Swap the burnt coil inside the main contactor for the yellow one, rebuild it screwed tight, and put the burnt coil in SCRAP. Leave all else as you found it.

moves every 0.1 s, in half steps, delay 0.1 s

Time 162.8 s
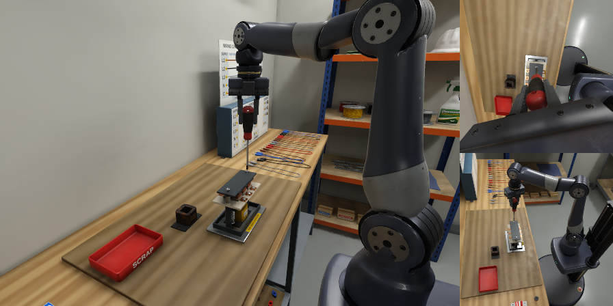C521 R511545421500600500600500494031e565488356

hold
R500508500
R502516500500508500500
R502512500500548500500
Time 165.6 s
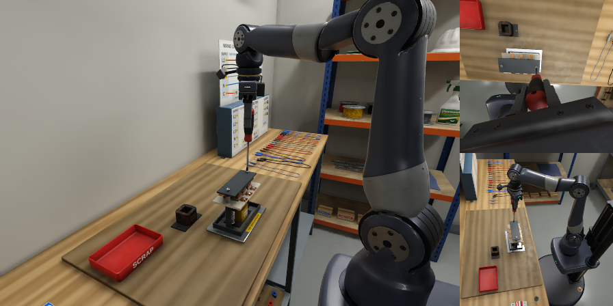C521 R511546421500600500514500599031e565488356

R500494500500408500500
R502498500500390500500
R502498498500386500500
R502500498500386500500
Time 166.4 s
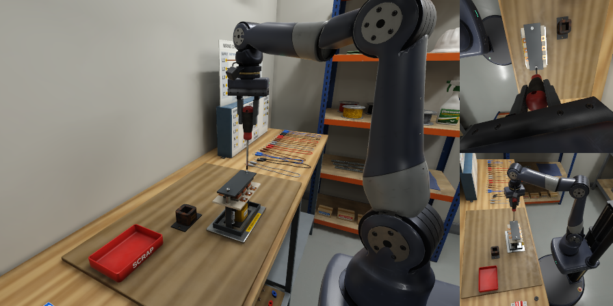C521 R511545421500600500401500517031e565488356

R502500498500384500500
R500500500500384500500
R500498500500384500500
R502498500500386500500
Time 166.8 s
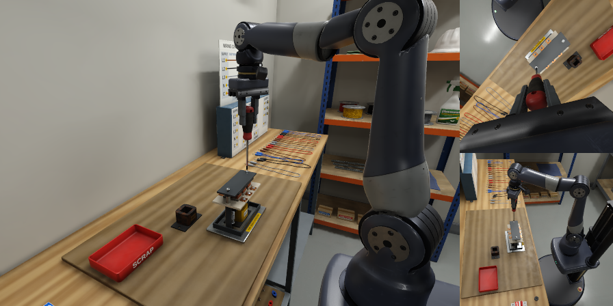C521 R511545421500600500432500427031e565488356

R502498500500386500500
R502500500500384500500
R502500500500386500500
R502500500502386500500
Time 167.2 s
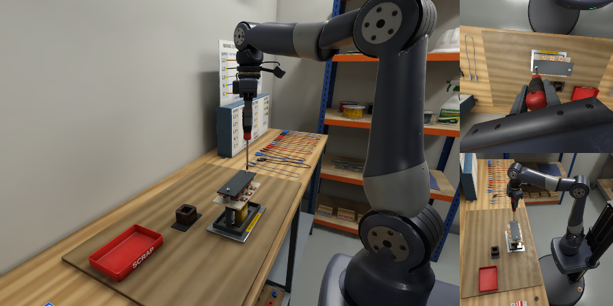C521 R511545421500600500511500401031e565488356

R500498500502384500500
R500498500500386500500
R500498500500386500500
R502500500500384500500
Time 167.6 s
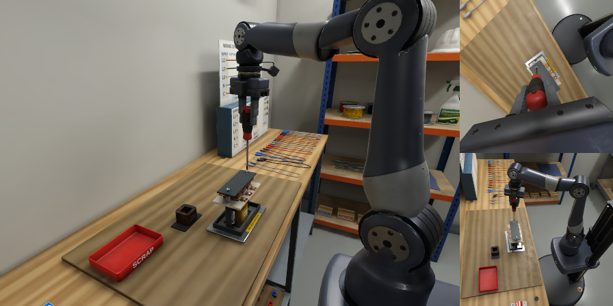C521 R511545421500600500583500445031e565488356

R502500498500392500500
R502500500500432500500
R500498500
R500498500500496500500
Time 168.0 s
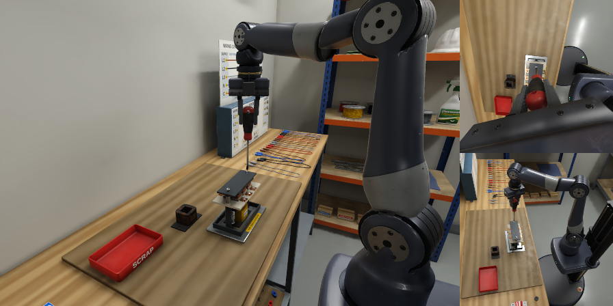C521 R511545421500600500600500494031e565488356

hold
hold
R502508498
R502516498500508500500
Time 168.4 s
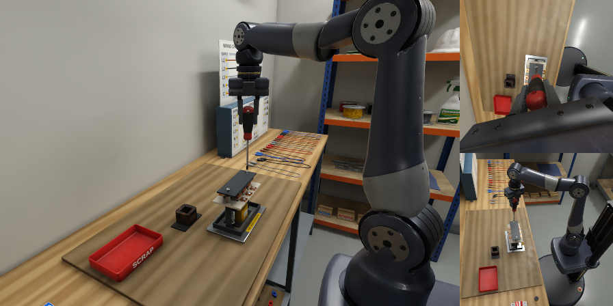C521 R511545421500600500600500494031e565488356

R500512500500548500500
R502506500500592500500
R502506500500612500500
R502506500500616500500
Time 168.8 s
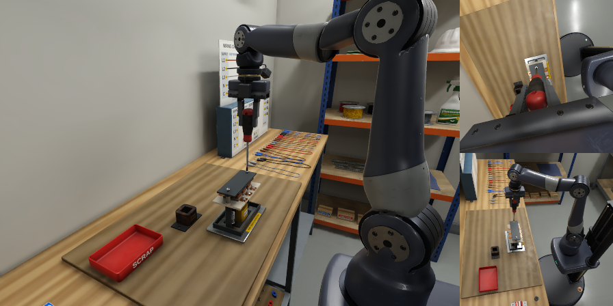C521 R511546421499600500587501451031e565488356

R500506500500618500500
R500506500500616500500
R500506500498618500500
R502506500498618500500
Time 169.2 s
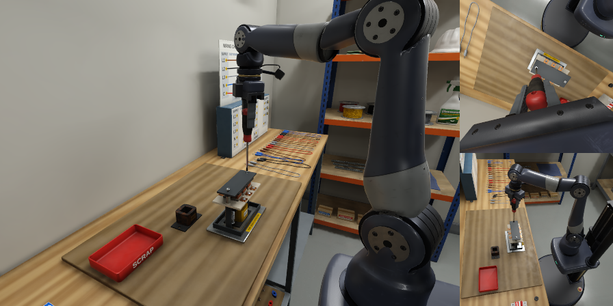C521 R511546421499600500518501402031e566487356

R502506500500616500500
R500506500500616500500
R500506500498616498500
R500506500498618500500
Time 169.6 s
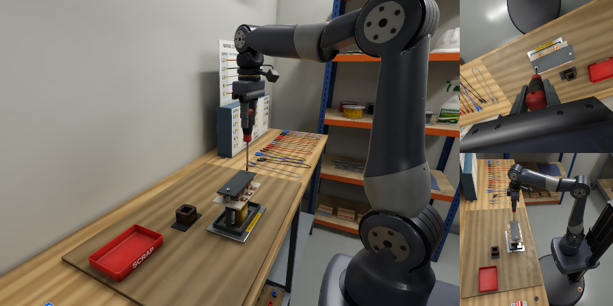C521 R511546421499600501436500423031e566487355

R502506500500616500500
R500506500500614500500
R500506500498616500500
R500506500498616500500
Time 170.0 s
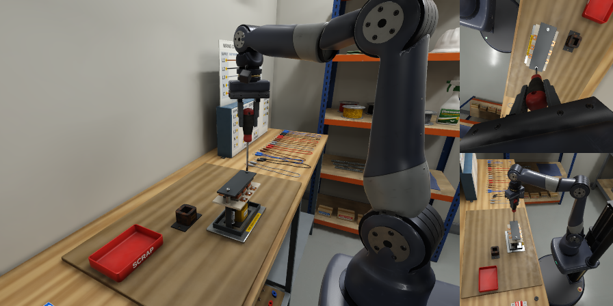C521 R511546421500600501400500499031e566488356

R502506500500616500500
R500506500500616500500
R500506500500618500500
R500506500500616500500
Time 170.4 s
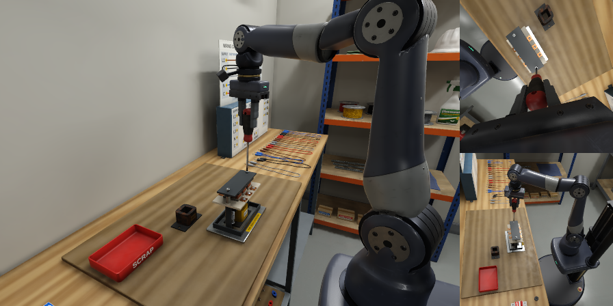C521 R511546421500600500444500583031e565488356

R502506500500616500500
R502504500500610500500
R500496500500570500500
R500488500500516500500
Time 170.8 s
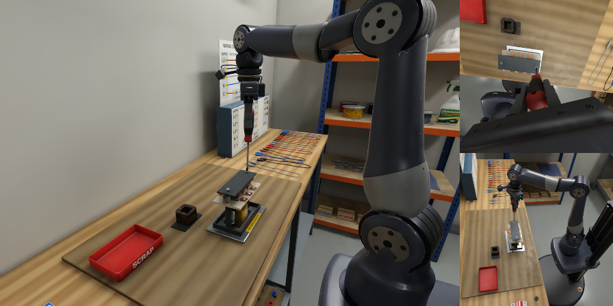C521 R511546421500600500513500599031e565488356

R500488500500456500500
R502494500500410500500
R502498500500388500500
R502498498500386500500
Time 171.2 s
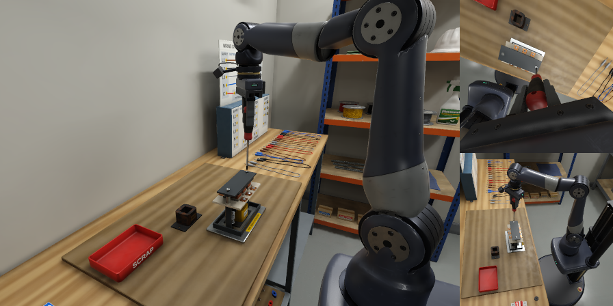C521 R511545421500600500458500591031e565488356

R500498498500386500500
R500500500500384500500
R500500500500384500500
R502498500500386500500
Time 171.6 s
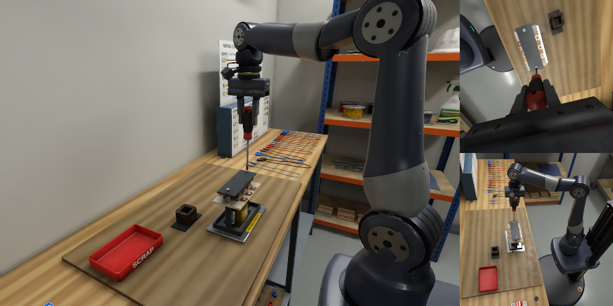C521 R511545421500600500404500527031e565488356

R502498498500384500500
R502498498500384500500
R502500500500384500500
R502500500500386500500
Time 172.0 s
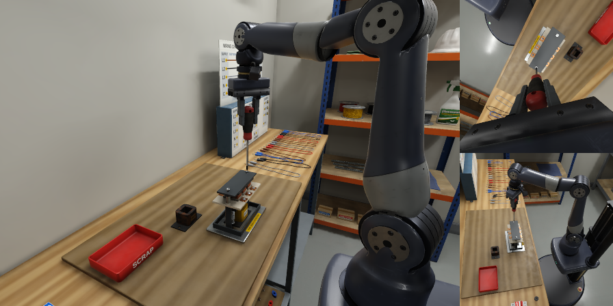C521 R511545421500600500412500453031e566488356

R500500500500386500500
R500498500500384500500
R502498500500384500500
R502498500502386500500
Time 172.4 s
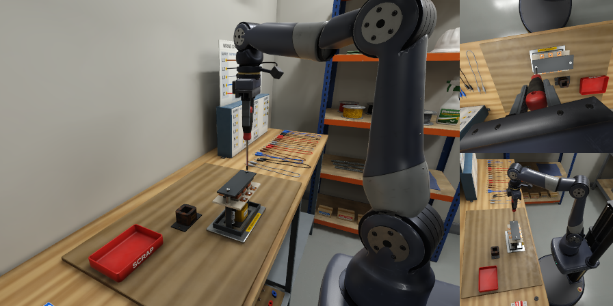C521 R511545421500600500491500400031e565488356

R502500500502386500500
R500500500500386500500
R500498500500384500500
R502498500500384500500
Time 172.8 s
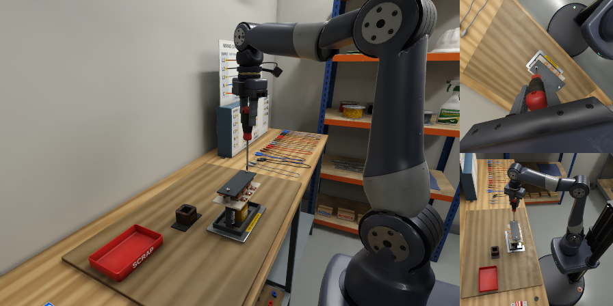C521 R511545421500600500570500429031e565488356

R502498500500386500500
R500500500500392500500
R500500498500434500500
hold
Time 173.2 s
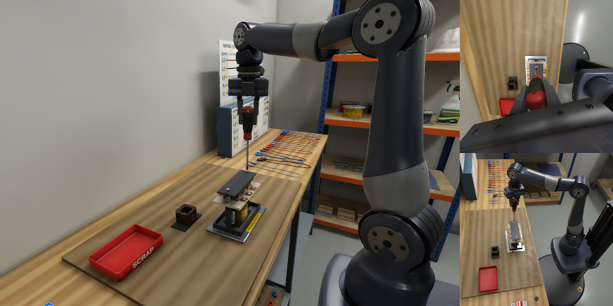C521 R511545421500600499600500492031e565488356

R502498500500496500500
hold
hold
R500508498
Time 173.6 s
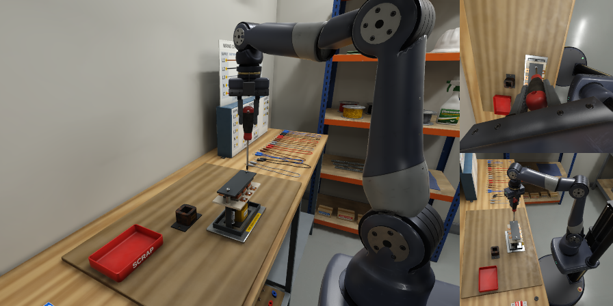C521 R511545421500600499600500494031e565488356

R500516498500508500500
R502512500502548500500
R502506500500592500500
R502506500500612500500
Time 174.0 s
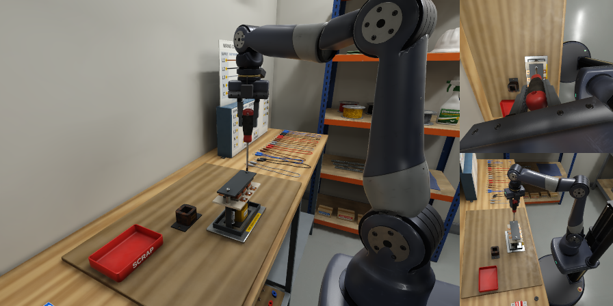C521 R511547421499600500591500459031e565488356

R502506500500614500500
R502506500500616500500
R502506500500618498500
R500506500498616498500
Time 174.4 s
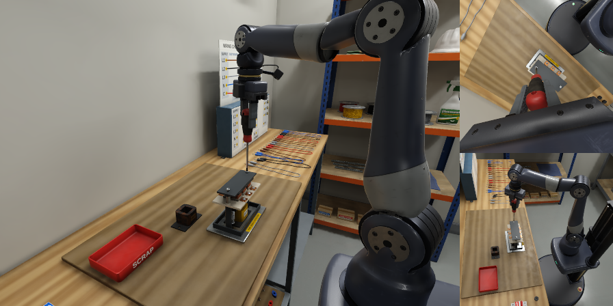C521 R511547421499600500528501404031e566487356

R502506500498614500500
R502506500500616500500
R502506500500616498500
R500506500498616498500
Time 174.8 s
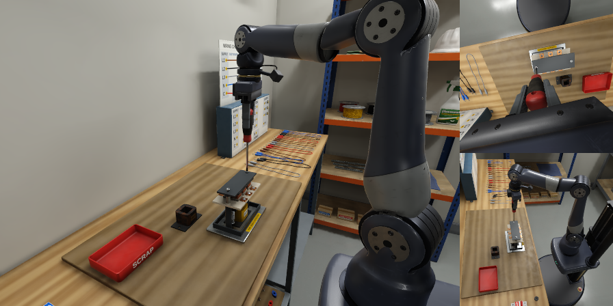C521 R511547421499600501445500417031e566487356

R502506500498616500500
R502506500500618500500
R500506500500618500500
R500506500498614500500
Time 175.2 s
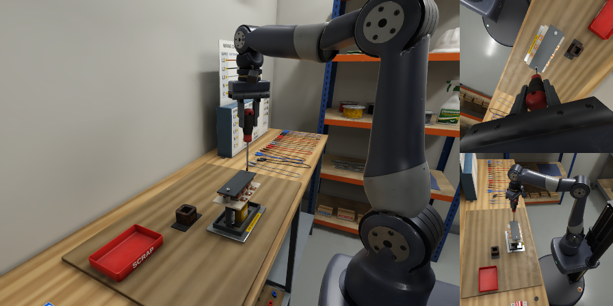C521 R511547421500600501401500489031e566488356

R500506500498616500500
R500506500498616500500
R500506498500618500500
R500506498500618500500
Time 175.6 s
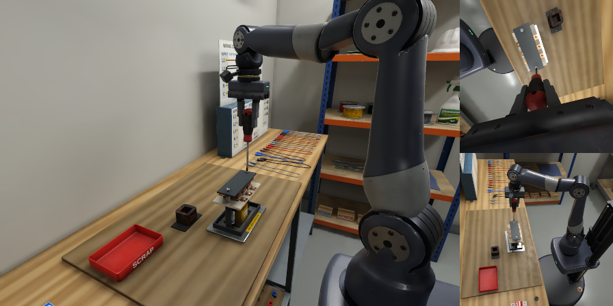C521 R511547421500600500420500560031e565488356

R502506500500616500500
R502506500498614500500
R500504500498608500500
R500496500500568500500
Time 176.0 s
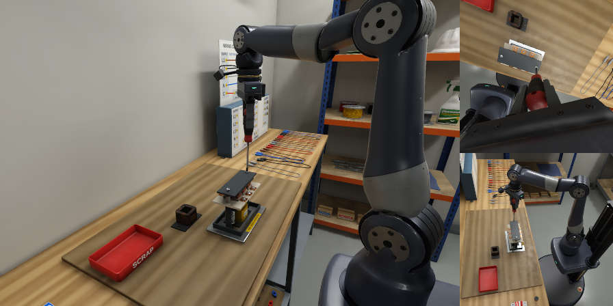C521 R511547421500600500504500600031e565488356

R500488500500516500500
R502488498500456500500
R502494500500410500500
R500498500500388500500
